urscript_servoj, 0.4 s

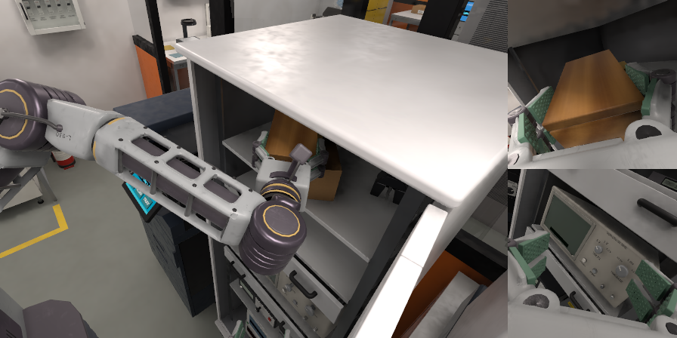R joints -22 9 -1 125 66 -34 110, 528 -147 1039, 82 56 -12, 57 -78 24, 112. L joints 135 -10 -118 75 -119 103 106, 654 -42 1489, 78 62 -6, 63 -78 1, 95. Torso joints 473. Camera 306 -345 1808, 50 59 -64, 78 -63 3
servoj([-0.3859, 0.1628, -0.0147, 2.1795, 1.1565, -0.5892, 1.9117]) # right
rq_move(0) # right
servoj([2.3562, -0.1719, -2.0590, 1.3151, -2.0773, 1.8052, 1.8536]) # left
rq_move(39) # left
set_torso([0.473])

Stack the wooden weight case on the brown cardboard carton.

servoj([-0.3835, 0.1630, -0.0149, 2.1770, 1.1571, -0.5897, 1.9119]) # right
servoj([2.2933, -0.2284, -2.1012, 1.1387, -2.0883, 1.7835, 1.7911]) # left
rq_move(62) # left
